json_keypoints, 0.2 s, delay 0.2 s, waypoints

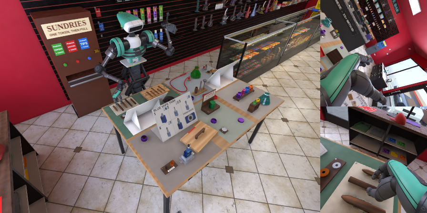R 407 -461 49, 35 -1 -94, -3 -100 0, 14, tips 15 26 124, 15 67 125, 6 44 74, -10 40 66, -21 39 59. L 449 179 688, 56 -82 14, -83 -53 18, 96, tips 15 12 123, 21 -106 124, 4 -106 125, -13 -107 122, -28 -104 102. Base. Camera 1730 -935 1136, -61 46 -65, 62 79 -2
{"right": {"points": [364.5, -459.2, 161.5, 407.2, -443.8, 49.1, 406.2, -477.7, 49.3], "thumb": [14.9, 26.4, 124.3], "index": [15.1, 66.9, 125.2], "middle": [6.2, 43.7, 74.4], "ring": [-10.0, 40.0, 66.1], "little": [-21.0, 39.1, 59.2]}, "left": {"points": [381.9, 277.5, 671.0, 400.8, 148.3, 697.9, 496.8, 210.1, 677.2], "thumb": [15.1, 12.0, 123.1], "index": [21.1, -105.6, 124.2], "middle": [4.0, -106.2, 125.3], "ring": [-12.6, -106.9, 121.5], "little": [-28.1, -104.4, 102.2]}, "base": [0.0, 0.0, 0.000]}

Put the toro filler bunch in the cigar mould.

{"right": {"points": [364.5, -459.1, 146.5, 407.2, -443.8, 34.1, 406.2, -477.7, 34.3], "thumb": [15.2, 26.5, 124.1], "index": [15.0, 66.9, 125.1], "middle": [6.1, 43.6, 74.4], "ring": [-10.1, 39.9, 65.5], "little": [-21.1, 39.1, 58.2]}, "left": {"points": [382.4, 277.4, 671.0, 401.4, 148.2, 697.8, 497.3, 210.1, 677.2]}, "base": [0.5, 0.2, 0.000]}
